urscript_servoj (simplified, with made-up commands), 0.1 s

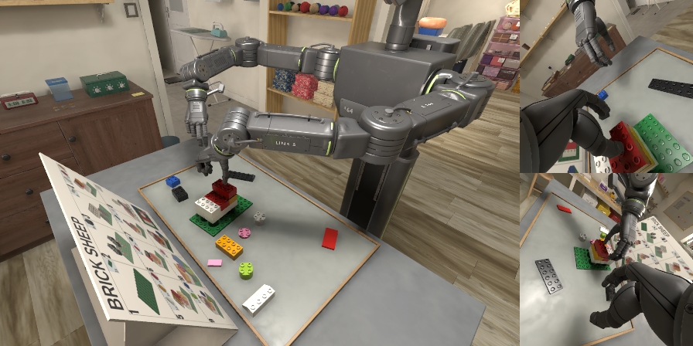R joints 97 67 -99 92 115 -57 -39, 539 -296 139, 0 -1 -100, 54 84 0, 44, tips 13 11 105, 20 68 105, 5 68 105, -8 34 56, -18 33 50. L joints 86 -2 -86 48 103 -58 -32, 595 -134 115, 0 0 -100, -22 98 0, 52, tips 12 -8 105, 20 -72 105, 5 -72 105, -9 -34 55, -18 -33 50. Torso joints 714. Base. Camera 864 376 535, -52 -62 -59, -77 63 1
right: servoj([1.6976, 1.1617, -1.7256, 1.6102, 2.0017, -0.9970, -0.6862])
right: rq_move(116)
right: set_thumb([0.013, 0.011, 0.105])
right: set_index([0.020, 0.068, 0.105])
right: set_middle([0.005, 0.068, 0.105])
right: set_ring([-0.008, 0.034, 0.056])
right: set_little([-0.018, 0.033, 0.050])
left: servoj([1.4986, -0.0355, -1.4985, 0.8453, 1.7944, -1.0130, -0.5643])
left: rq_move(92)
left: set_thumb([0.012, -0.008, 0.105])
left: set_index([0.020, -0.072, 0.105])
left: set_middle([0.005, -0.072, 0.105])
left: set_ring([-0.009, -0.034, 0.055])
left: set_little([-0.018, -0.033, 0.050])
set_torso([0.714])
set_base([0.000, 0.000, 0.0000])

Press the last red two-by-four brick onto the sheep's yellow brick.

right: set_thumb([0.013, 0.011, 0.104])
right: set_index([0.020, 0.067, 0.105])
right: set_middle([0.005, 0.067, 0.105])
right: set_little([-0.018, 0.032, 0.050])
left: servoj([1.4804, -0.0611, -1.4988, 0.8080, 1.7883, -1.0004, -0.5834])
left: rq_move(132)
left: set_thumb([0.013, -0.019, 0.104])
left: set_index([0.020, -0.067, 0.105])
left: set_middle([0.005, -0.066, 0.104])
left: set_ring([-0.008, -0.034, 0.053])
left: set_little([-0.018, -0.033, 0.049])
set_base([0.000, 0.000, -0.0003])
